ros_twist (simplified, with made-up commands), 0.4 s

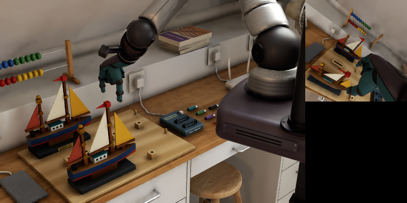R 522 76 298, 2 6 -100, 96 -29 0, 45, tips 15 6 126, 15 89 127, 6 44 72, -10 40 65, -22 40 58. Base. Camera -260 1064 891, 48 -75 -45, -84 -54 -1

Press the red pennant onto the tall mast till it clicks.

twist: {linear: {x: -0.059, y: -0.051, z: 0.093}, angular: {x: 0.00, y: 0.00, z: 0.00}}
gripper: {position: 0.071}
thumb: {thumb_x: 0.000, thumb_y: -0.013, thumb_z: -0.005}
index: {index_x: 0.000, index_y: 0.011, index_z: -0.004}
middle: {middle_x: 0.000, middle_y: 0.000, middle_z: 0.000}
ring: {ring_x: 0.000, ring_y: 0.000, ring_z: 0.000}
little: {little_x: 0.002, little_y: 0.000, little_z: 0.001}
cmd_vel: {linear: {x: 0.000, y: 0.000}, angular: {z: 0.000}}
